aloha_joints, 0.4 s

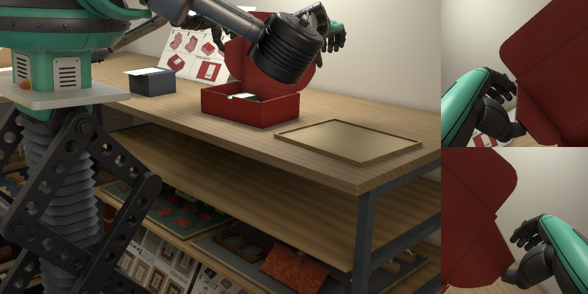R joints 53 39 -53 89 33 -31 27, 667 -119 992, 48 20 -85, 78 34 52, 44, tips 17 18 124, 21 77 125, 4 77 125, -13 77 122, -27 79 109. L joints 23 26 -25 111 -7 -56 39, 605 166 1001, 57 1 -82, -82 -2 -57, 43, tips 14 -18 124, 22 -76 126, 4 -76 125, -13 -77 122, -28 -79 109. Torso joints 305. Base. Camera -433 -971 1205, 62 71 -32, 75 -66 -1
[0.410, 0.447, -0.431, 1.938, -0.123, -0.976, 0.681, 0.45, 0.014, -0.018, 0.124, 0.022, -0.076, 0.126, 0.004, -0.076, 0.125, -0.013, -0.077, 0.122, -0.028, -0.079, 0.109, 0.918, 0.682, -0.921, 1.550, 0.578, -0.546, 0.475, 0.45, 0.017, 0.018, 0.124, 0.021, 0.077, 0.125, 0.004, 0.077, 0.125, -0.013, 0.077, 0.122, -0.027, 0.079, 0.109, 0.305, 0.000, 0.000, 0.000]

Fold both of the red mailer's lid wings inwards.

[0.540, 0.544, -0.448, 1.762, 0.185, -0.805, 0.531, 0.45, 0.016, -0.018, 0.124, 0.021, -0.076, 0.125, 0.004, -0.076, 0.126, -0.013, -0.077, 0.122, -0.028, -0.079, 0.109, 0.915, 0.680, -0.918, 1.549, 0.570, -0.548, 0.480, 0.44, 0.018, 0.019, 0.124, 0.021, 0.076, 0.125, 0.004, 0.077, 0.125, -0.013, 0.078, 0.122, -0.027, 0.079, 0.110, 0.306, 0.000, 0.000, 0.000]
